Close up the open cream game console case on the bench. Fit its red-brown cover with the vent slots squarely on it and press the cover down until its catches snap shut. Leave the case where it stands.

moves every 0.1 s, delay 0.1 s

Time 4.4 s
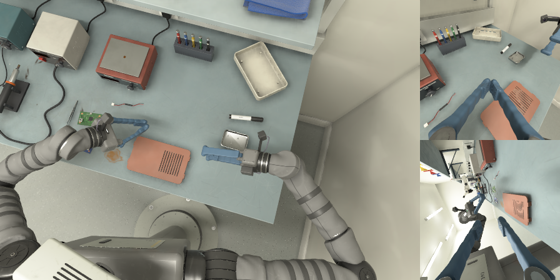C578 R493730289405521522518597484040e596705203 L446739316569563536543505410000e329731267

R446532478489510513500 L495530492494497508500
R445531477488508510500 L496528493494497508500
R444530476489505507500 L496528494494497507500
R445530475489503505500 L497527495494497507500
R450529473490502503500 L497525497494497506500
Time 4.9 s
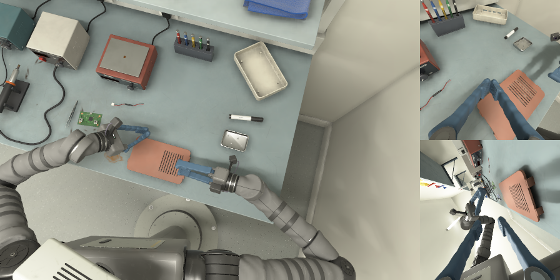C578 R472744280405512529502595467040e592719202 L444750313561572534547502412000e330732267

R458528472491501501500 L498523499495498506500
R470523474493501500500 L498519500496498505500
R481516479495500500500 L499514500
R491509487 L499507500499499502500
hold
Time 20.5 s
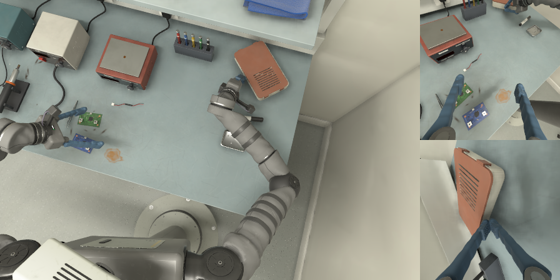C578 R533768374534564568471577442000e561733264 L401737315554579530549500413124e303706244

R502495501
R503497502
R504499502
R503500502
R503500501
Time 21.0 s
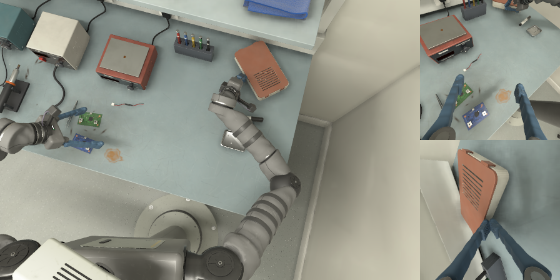C578 R534766375534564568471577442000e562732264 L401737315554579530549500413124e303706244

hold
hold
R498497499
R496492498
R496483499
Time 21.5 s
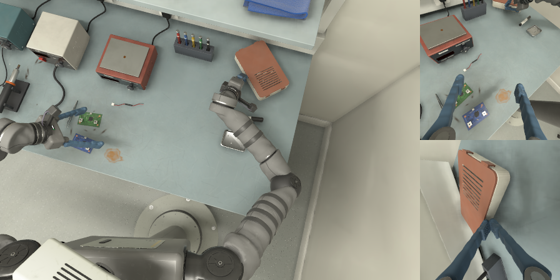C578 R534765375534564568471577442000e562732264 L401737315554579530549500413124e303706244

R499476500
R509475505
R518479509
R526485513
R529490515
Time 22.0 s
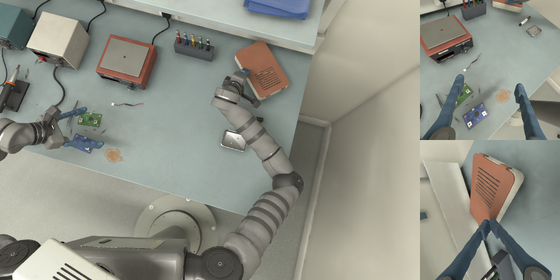C578 R539756377534564568471576442000e564728266 L401737315554579530549500413124e303706244

R531494515
R531499515
R530505515
R527511513
R519514509
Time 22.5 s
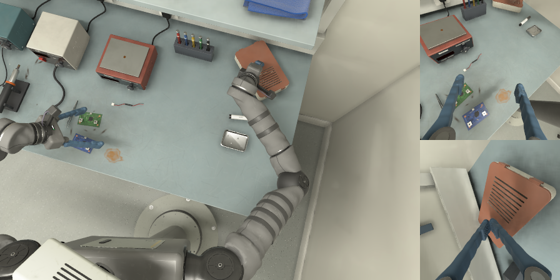C578 R551756384534565568471576442000e566725266 L401737315554579530549500413124e303706244

R510513504
R503513501
R501513499
R499513499
R499512498
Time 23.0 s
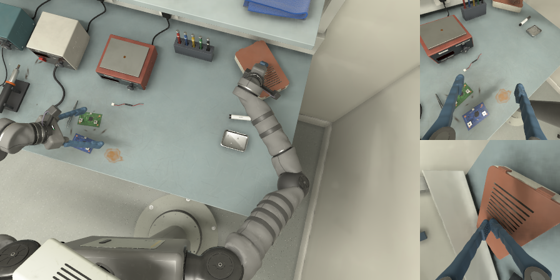C578 R555760385535564569471577443000e566725265 L401737315554579530549500413124e303706244

R499515498
R499517497
R498519497
hold
hold
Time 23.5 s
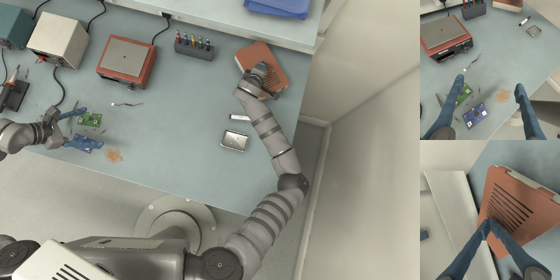C578 R555760385535563570472578444000e567726264 L400737315554579530549500413124e303706244

R498520497
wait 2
R498515497e500500500
R498508496e502497500
R497494494
R496479490
R495461484
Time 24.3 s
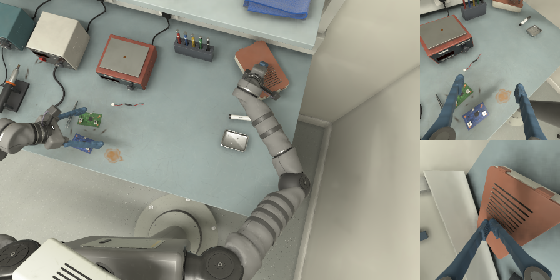C578 R554760384534564568471577442000e568724264 L401737315554579530549500413124e303706244

R495450479500500500540
R493452471500500500540
R491455464500500500540
R489461458500501500540
R488466455500501500540
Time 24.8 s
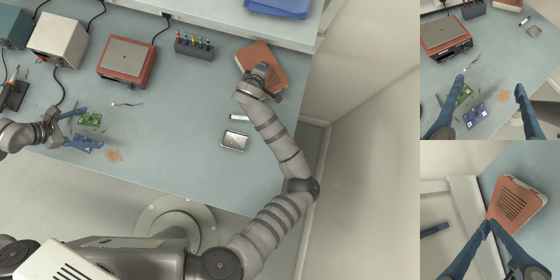C578 R551742374534564569471577443000e573720261 L401737315554579530549500413124e303706244

R488473455499500500540
R489479459499500500540
R492486468499500500540
R494492478499501500540
R497496489499501500531
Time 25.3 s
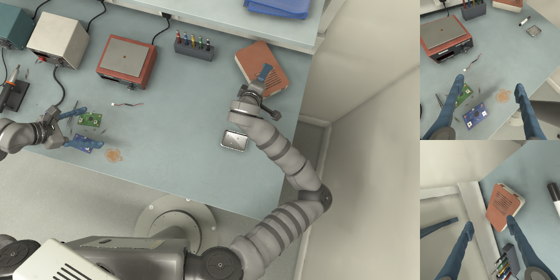C578 R546730355534564569471577443099e580716254 L401737315554579530549500413124e303706244

hold
R500499499
hold
hold
hold
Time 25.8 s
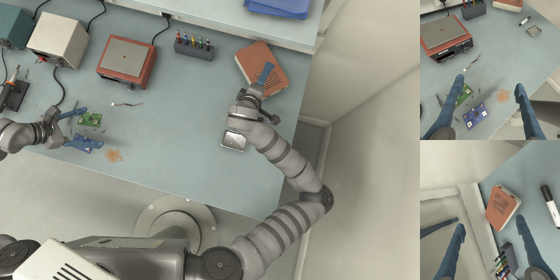C578 R546729353535564568471577443124e580716254 L401737315554579530549500413124e303706244

hold
hold
hold
hold
hold
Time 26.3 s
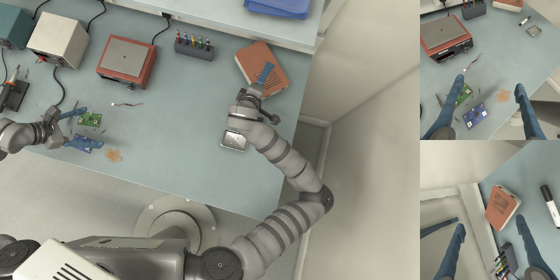C578 R546729353535564568471577443124e580716255 L401737315554579530549500413124e303706244

done
